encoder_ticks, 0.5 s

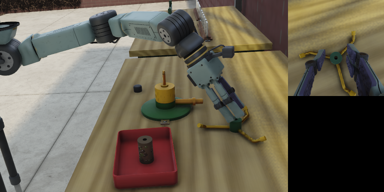R joints 13 101 89 67 102 65 -37, 762 -566 63, 42 -44 -80, -73 -69 0, 46. Torso joints 547. Base. Camera 339 -1166 431, 28 87 -41, 94 -34 -8
2193,3201,3058,2805,3206,2787,1626,46,547,0,0,2048

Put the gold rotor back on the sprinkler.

2188,3184,3071,2819,3222,2769,1611,46,547,0,0,2048
